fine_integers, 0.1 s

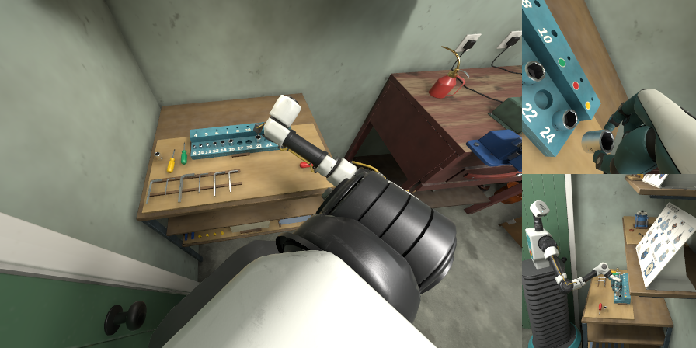R 413 -538 130, -13 -42 -90, 90 -42 6, 15, tips 15 26 124, 16 66 125, 7 45 62, -10 42 56, -22 41 51. Base. Head -43 55. Camera 44 -55 658, 42 -38 -82, -68 -74 0
41339,-53848,13017,23761,14865,-4961,1510,1533,2566,12390,1586,6630,12499,668,4522,6233,-1007,4216,5631,-2181,4150,5143,0,0,0,-7451,9662

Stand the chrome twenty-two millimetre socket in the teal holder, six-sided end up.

42633,-52277,12976,22239,16527,-4915,30,1604,3626,12140,1693,5506,12182,671,4440,6288,-1053,4168,5680,-2116,4062,5212,16,15,1,-7435,9641
